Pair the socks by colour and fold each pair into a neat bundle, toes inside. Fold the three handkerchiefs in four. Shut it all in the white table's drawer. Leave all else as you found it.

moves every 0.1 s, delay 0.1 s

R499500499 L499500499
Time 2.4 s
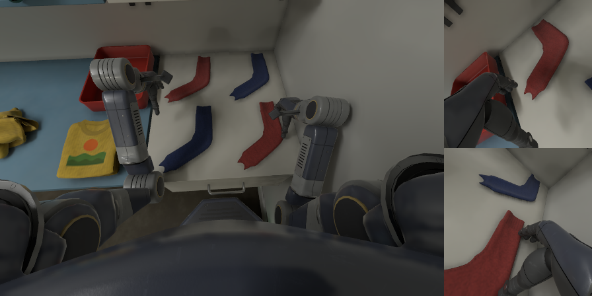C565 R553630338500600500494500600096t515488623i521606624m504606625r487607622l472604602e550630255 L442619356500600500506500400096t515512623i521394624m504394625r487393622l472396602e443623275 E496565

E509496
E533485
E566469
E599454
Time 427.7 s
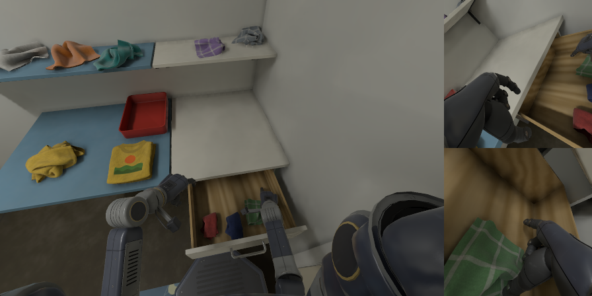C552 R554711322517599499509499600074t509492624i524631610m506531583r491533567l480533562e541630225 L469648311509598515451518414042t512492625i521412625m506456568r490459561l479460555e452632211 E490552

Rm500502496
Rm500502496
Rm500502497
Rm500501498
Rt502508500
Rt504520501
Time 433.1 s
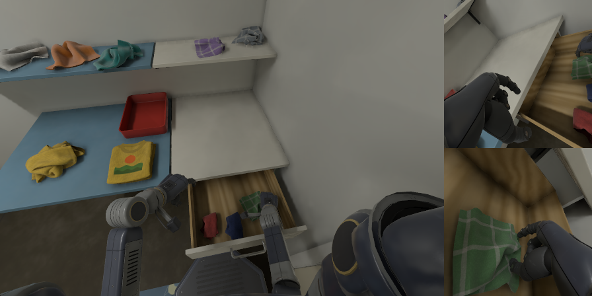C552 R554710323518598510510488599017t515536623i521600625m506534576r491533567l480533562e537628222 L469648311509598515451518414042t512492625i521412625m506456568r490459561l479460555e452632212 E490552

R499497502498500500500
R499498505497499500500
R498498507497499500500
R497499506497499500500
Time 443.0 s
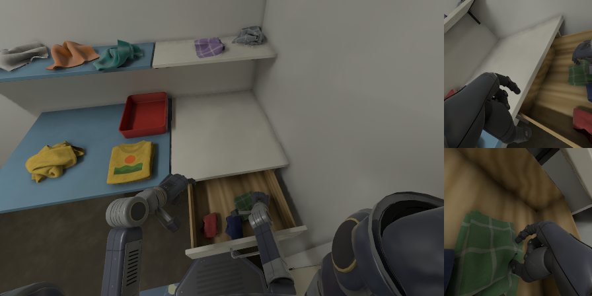C552 R544710323517598505511493599010t512535623i521585626m506534576r491533567l480533562e537629223 L469647311509598515451518414042t512492625i521412625m506456568r490459561l479460555e452632211 E490552

R499504497500500501500t503488501i500492499m499522541r498514540l498510532
R501502497i500489499m498536548r497538554l492539546
R502501497499499501500i500488500
R503500497498499502500i500491500r499521516l495524514
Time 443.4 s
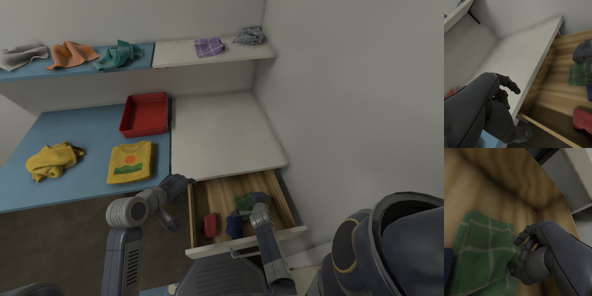C552 R545710322516599505511493599019t513530623i521579625m505550613r489543605l478542594e537629222 L469647311509598515451518414042t512492625i521412625m506456568r490459561l479460555e452632211 E490552

R504498498498499502500i500496500r500508502l499510502
R503495500499499502500t501500501i499500500m500500501r500499500l500499501
R502493502499499503500t501508499i500498500m500497500r500499500
R501493503499499503500t501500500i500499500m501500500r500502500l500502500
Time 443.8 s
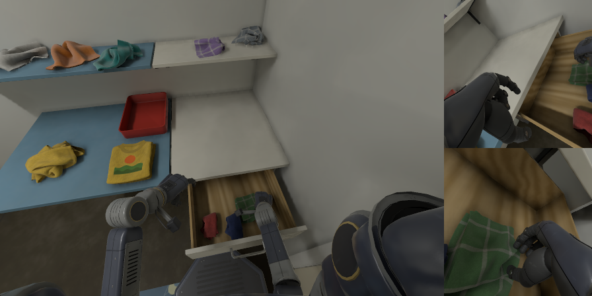C552 R546708322512599503509496599031t515525624i521572625m504570625r488568621l472570609e540629222 L469647311509598515451518414042t512492625i521412625m506456568r490459561l479460555e452632211 E490552

R501494504499499502500t500497500m500501500
R502495504499499502500
R501497504498499502500
R501499504498499502500
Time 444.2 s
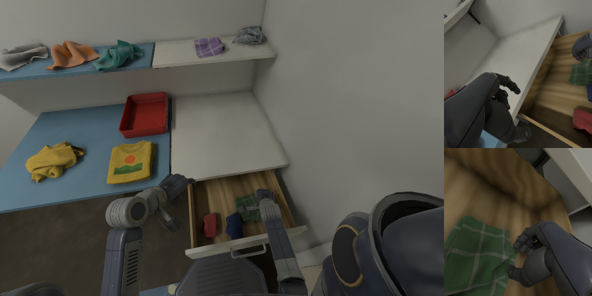C552 R547706324508600501508498600031t515524624i521570625m504570625r488570621l472572609e543630223 L469647311509598515451518414042t512492625i521412625m506456568r490459561l479460555e452632211 E490552

R501499505498499502500
R501500504498500502500
R500500503499500501500
R500500503499499501500
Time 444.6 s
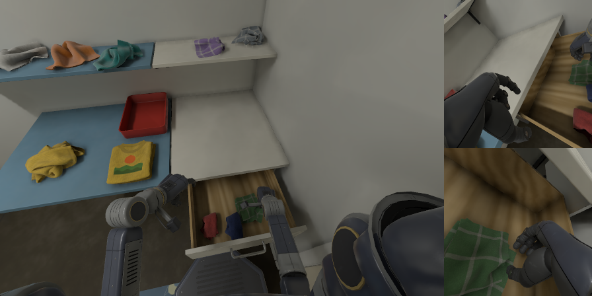C552 R548705325505600498507502600032t515524624i521570625m504570625r488570621l472573609e545631225 L469647311509598515451518414042t512492625i521412625m506456568r490459561l479460555e452632211 E490552

hold
hold
hold
R500500498500502499500t500502500i500498500m500499500r500499500l500498500
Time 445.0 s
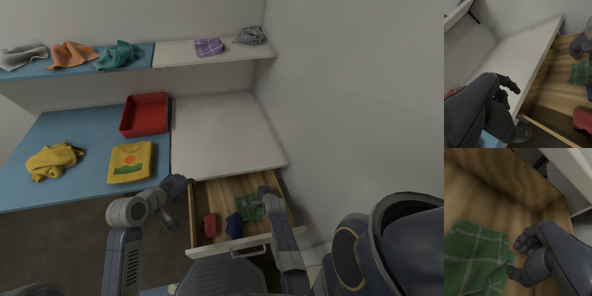C552 R548705326504600497506503600032t515524624i521570625m504570625r488570621l472573609e545631227 L469647311509598515451518414042t512492625i521412625m506456568r490459561l479460555e452632211 E490552

R501500497500503499500t500506499m500498500
R501500496500503499500t500501500m500499500
R502501495501504499500t501507499i500497500m500498500
R502502496501504498500t500498501i500500501m501500500
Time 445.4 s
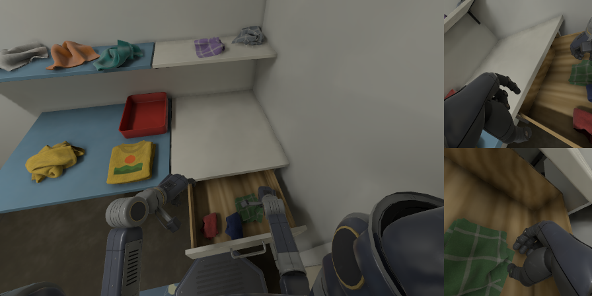C552 R549705325505600497510503600027t515527624i521568625m504568625r488569621l472571609e545631226 L469647311509598515451518414042t512492625i521412625m506456568r490459561l479460555e452632211 E490552

R501502497500504498500m501500500
R501502497500505498500i500501500m500501500
R500503497500505498500
R499505498
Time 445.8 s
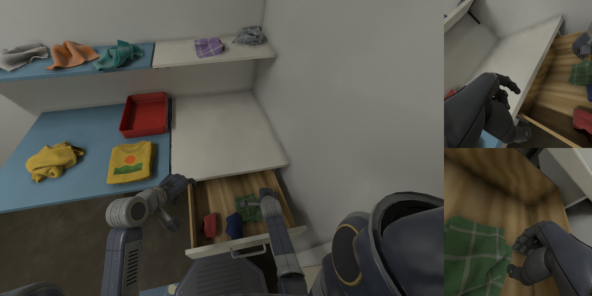C552 R550706324508600497518502598028t515526625i521568626m504568625r488569621l472571609e543631225 L469647311509598515451518414042t512492625i521412625m506456568r490459561l479460555e452632211 E490552

R499508498
R499508499
R499507499
R499504499
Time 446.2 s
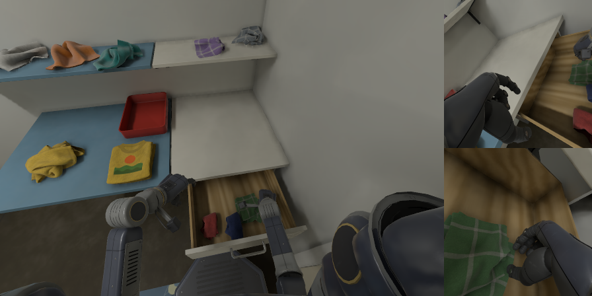C552 R550709323509600497519502598028t515525625i521568625m504569625r488569621l472571609e543631226 L469647311509598515451518414042t512492625i521412625m506456568r490459561l479460555e452632211 E490552

hold
hold
hold
R499502500
hold
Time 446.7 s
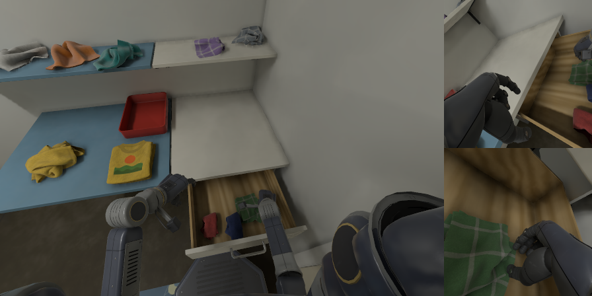C552 R550710323509600497519502598028t515525625i521568625m504569625r488569621l472571609e543631226 L469647311509598515451518414042t512492625i521412625m506456568r490459561l479460555e452632211 E490552

R499503499
hold
Ri500502501
R500503498
hold
Ri501503501
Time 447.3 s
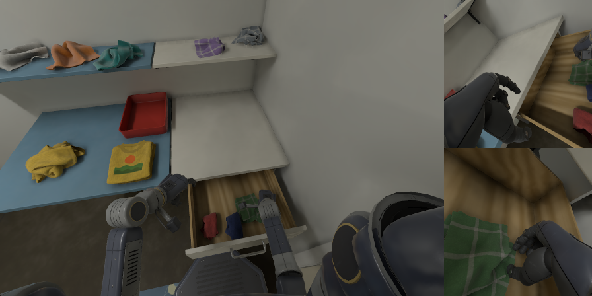C552 R551710324508600497519501598028t515525625i521567625m504569625r488569621l472571609e543631226 L469648311509598515451518414042t512492625i521412625m506456568r490459561l479460555e452632211 E490552

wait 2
Rt500506500i500496500m500495500r500496500l500495500
Ri500495500
Rt500506500i500495500m500495500r500496500l500495500
Rt500505500i500495500m500495500r500496500l500494500
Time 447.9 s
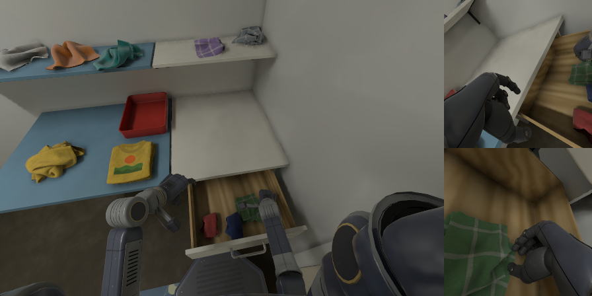C552 R551710324509600498519501598019t515530625i521564625m504564625r488566621l472566609e543631226 L469648311509598515451518414042t512492625i521412625m506456568r490459561l479460555e452632211 E490552

Rt500505500i500495500m500495500r500496500l500494500
Rt500505500i500495500m500495500r500496500l500494500
Rt500505500i500494500m500495500r500496500l501494500
R498504498t500505500i500495500m500495500r500496500l501494500
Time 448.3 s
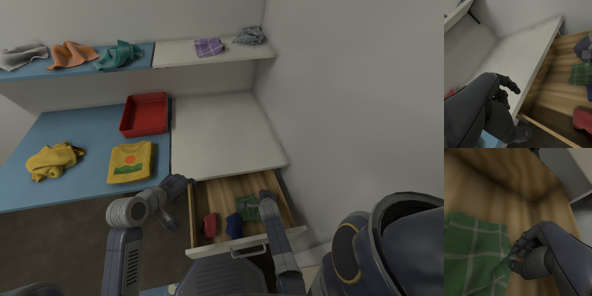C552 R551710324509600498519501598009t515535625i521559626m504559625r488562621l472560609e543631226 L469647311509598515451518414042t512492625i521412625m506456568r490459561l479460555e452632211 E490552

Rt500505500i500494500m500495500r500496500l500494500
Rt500506500i500494500m500495500r500496500l500494500
Rt500507500i500494500m500495500r500496500l500494500
Rt500507499m500495500r500496500
